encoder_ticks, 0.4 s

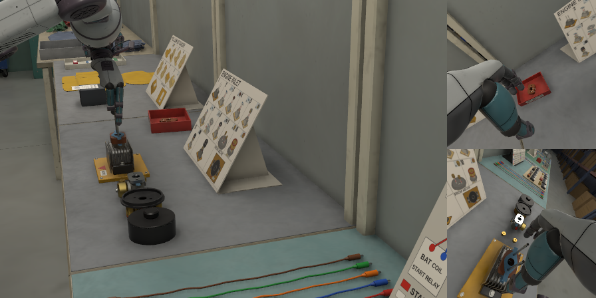R joints 148 24 -116 116 -76 105 -4, 593 -87 178, 1 -1 -100, -4 -100 1, 73, tips 21 -5 153, 21 122 154, 9 54 93. L joints 95 71 -36 127 73 -93 44, 615 336 305, -1 0 -100, -100 5 1, 80, tips 21 -8 153, 34 -108 155, 9 -108 154. Torso joints 383. Base. Camera 382 -1827 628, 28 91 -31, 95 -31 -3
3734,2318,733,3366,1187,3242,1997,73,21,-5,153,21,122,154,9,54,93,3125,2860,1642,3495,2883,989,2549,80,21,-8,153,34,-108,155,9,-108,154,383,0,0,2048

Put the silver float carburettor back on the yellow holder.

3789,2384,763,3413,1150,3277,1859,73,21,-6,153,21,121,154,9,55,92,3127,2858,1642,3497,2883,986,2551,80,21,-8,153,34,-108,154,9,-108,154,383,0,0,2048
